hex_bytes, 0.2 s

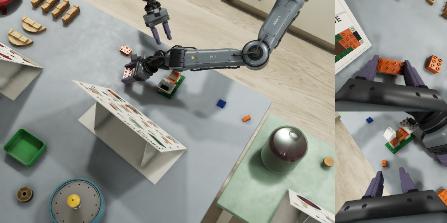R -11 1390 1050, 32 75 -58, -88 1 -48, 42. L -166 1447 911, -75 65 11, 14 0 99, 63. Camera 1484, 0 89 45, 100 0 0

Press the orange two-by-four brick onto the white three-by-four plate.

8008008008008008008EC8567D36E991A80770A72A
